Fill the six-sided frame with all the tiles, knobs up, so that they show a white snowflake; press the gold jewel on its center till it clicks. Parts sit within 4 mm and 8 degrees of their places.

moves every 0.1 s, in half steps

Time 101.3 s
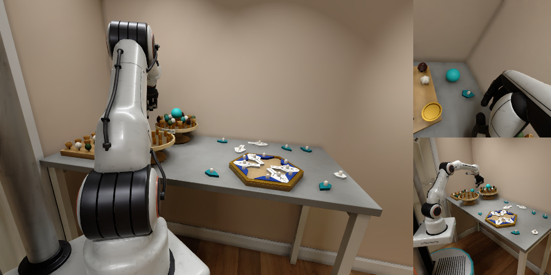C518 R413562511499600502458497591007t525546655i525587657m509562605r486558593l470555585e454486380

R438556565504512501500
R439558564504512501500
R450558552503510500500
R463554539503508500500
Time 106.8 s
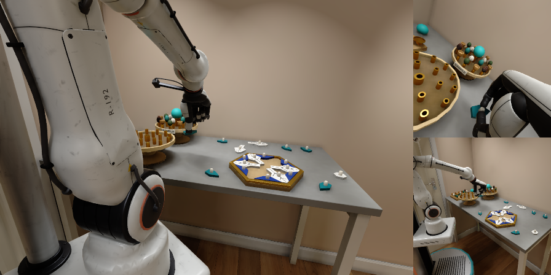C518 R487556438501600507505493600000t525550655i526582657m509562600r486557589l469556580e461465306

R598518444497508497500
R601520450499508499500
R604522455497508500500
R602524460496508499500
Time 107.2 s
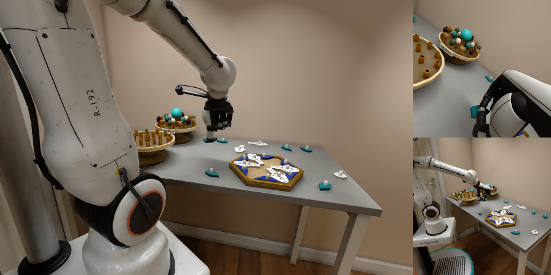C518 R508561428500600506510494599000t525550655i526582657m509562600r486557589l469556580e456465307

R605526462496508499500
R605528465499508499500
R605528465499508499500
R602530465499508499500
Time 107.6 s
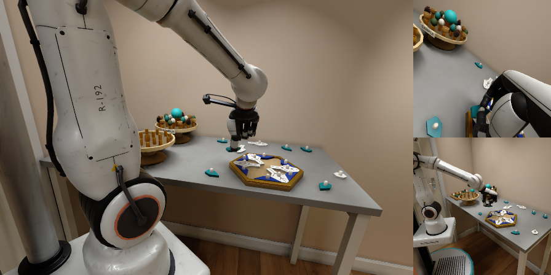C518 R530567420500600505516495599000t525550655i526582657m509562600r486557589l469556580e460464317

R600536468499508499500
R583542474497506497500
R562544479497504497500
R535538489
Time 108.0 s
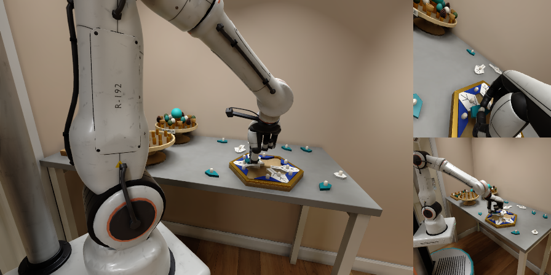C518 R546576415500600504520496598000t525550655i526582657m509562600r486557589l469556580e470464325

R515530495
R503516497
hold
hold
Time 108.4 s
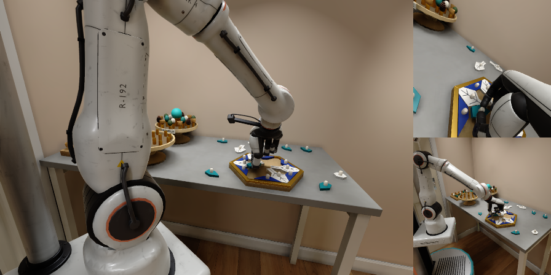C518 R547579415501600504520496598000t525550655i526582657m509562600r486557589l469556580e472464327

hold
hold
hold
R499500501
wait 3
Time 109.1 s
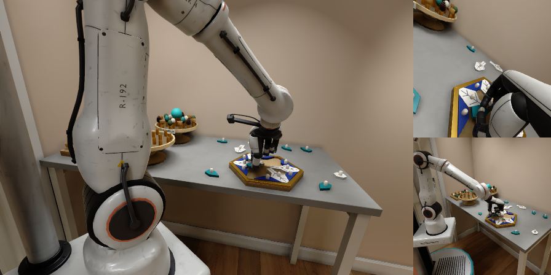C518 R547579415501600504520496598000t525550655i526582657m509562600r486557589l469556580e472464327

R500502500503502503500
R500506500504502504500
R499510499
R499512499
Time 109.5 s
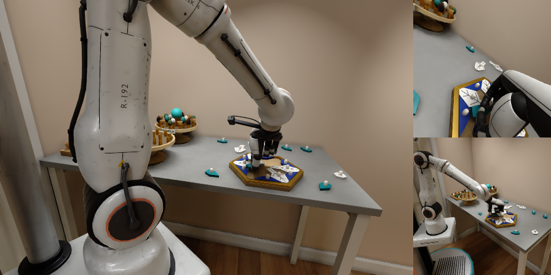C518 R547581415499600506521495598000t525550655i526582657m509562600r486557589l469556580e473464328

R499512499
R497510500
R496508502t500501500
Rt500499500i500501500
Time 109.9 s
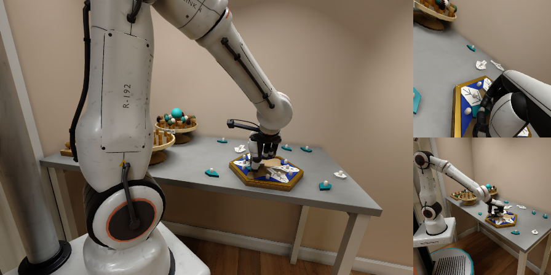C518 R546583415499600506521495598000t525550655i526582657m509562600r486557589l469556580e474464329

Rt500498500i500502500
Rt500497500i500502500
Rt500497500i499503500
Ri499504500m500500502r500500502l500499502
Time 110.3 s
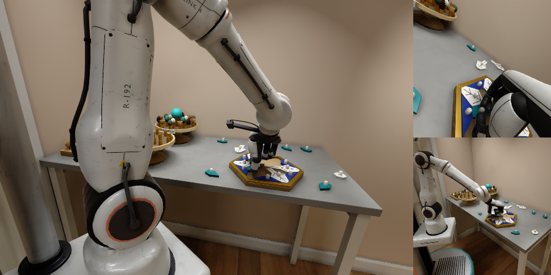C518 R546583416499600506521495598005t524547655i526584657m509562600r486557589l469556580e474464329

Rm500500503r500500503l500500502
R501494499m499500503l500500502
R501484499m499500503r500500502l501500502
R506470506r500500502
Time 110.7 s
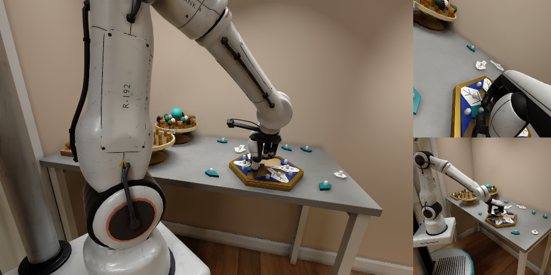C518 R546582415499600506521495598007t524546655i525588657m509562604r486557592l469556583e474464328

R513460515500504500500
R530466535500508500500l500500501
R549480555500512500500
R562492571499516499500
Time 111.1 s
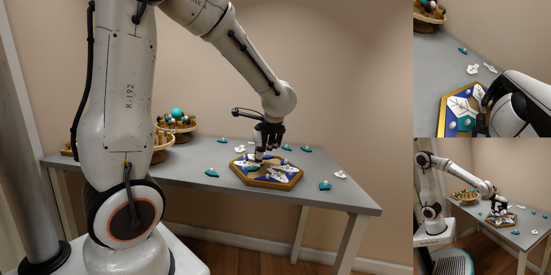C518 R553576423499600506526495596007t524546655i525588657m509561605r486557594l470556585e477465331

R568496576499518499500
R570498581500520500500
R570498581501520499500
R570498578501520496500
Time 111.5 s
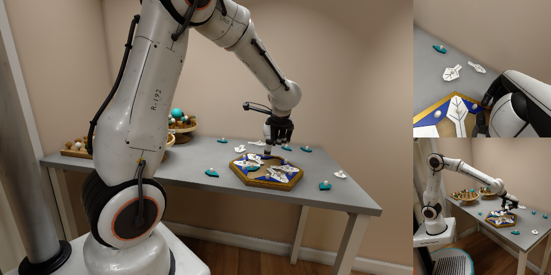C518 R568575440499600504539497592007t524546655i525588657m509561605r486557594l470556585e489469343

R570498581501520496500
R570498581501520496500
R568498579501518496500
R570498581501520496500
